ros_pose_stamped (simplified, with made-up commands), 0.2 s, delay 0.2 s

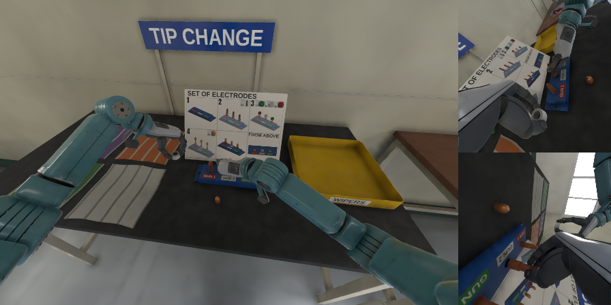R 563 -103 88, 78 -17 -61, 26 96 7, 8, tips 15 35 123, 21 57 125, 4 59 125. L 602 84 142, 0 0 -100, -43 91 0, 22, tips 15 -28 124, 21 -65 125, 4 -64 125. Base. Head -12 43. Camera 154 -17 537, 72 -15 -68, -20 -98 0
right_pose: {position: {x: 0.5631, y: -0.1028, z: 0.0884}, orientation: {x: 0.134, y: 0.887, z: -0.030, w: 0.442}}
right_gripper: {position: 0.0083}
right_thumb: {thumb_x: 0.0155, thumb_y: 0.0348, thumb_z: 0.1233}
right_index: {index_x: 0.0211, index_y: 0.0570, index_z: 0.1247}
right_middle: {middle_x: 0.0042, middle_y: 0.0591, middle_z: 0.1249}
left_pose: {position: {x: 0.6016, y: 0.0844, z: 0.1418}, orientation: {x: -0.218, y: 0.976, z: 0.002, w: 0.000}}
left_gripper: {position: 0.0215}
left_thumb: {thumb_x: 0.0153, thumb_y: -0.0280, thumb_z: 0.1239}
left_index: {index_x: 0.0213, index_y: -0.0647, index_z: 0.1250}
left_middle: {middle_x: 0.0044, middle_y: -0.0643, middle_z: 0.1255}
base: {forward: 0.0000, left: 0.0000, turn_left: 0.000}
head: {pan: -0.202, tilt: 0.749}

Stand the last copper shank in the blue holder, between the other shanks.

right_pose: {position: {x: 0.5656, y: -0.1026, z: 0.0859}, orientation: {x: 0.125, y: 0.903, z: -0.048, w: 0.409}}
right_gripper: {position: 0.0000}
right_thumb: {thumb_x: 0.0159, thumb_y: 0.0496, thumb_z: 0.1178}
right_index: {index_x: 0.0208, index_y: 0.0498, index_z: 0.1218}
right_middle: {middle_x: 0.0049, middle_y: 0.0516, middle_z: 0.1215}
left_pose: {position: {x: 0.6015, y: 0.0844, z: 0.1420}, orientation: {x: -0.218, y: 0.976, z: 0.002, w: 0.000}}
left_gripper: {position: 0.0060}
left_thumb: {thumb_x: 0.0166, thumb_y: -0.0398, thumb_z: 0.1208}
left_index: {index_x: 0.0205, index_y: -0.0588, index_z: 0.1239}
left_middle: {middle_x: 0.0047, middle_y: -0.0598, middle_z: 0.1240}
base: {forward: 0.0000, left: -0.0001, turn_left: 0.000}
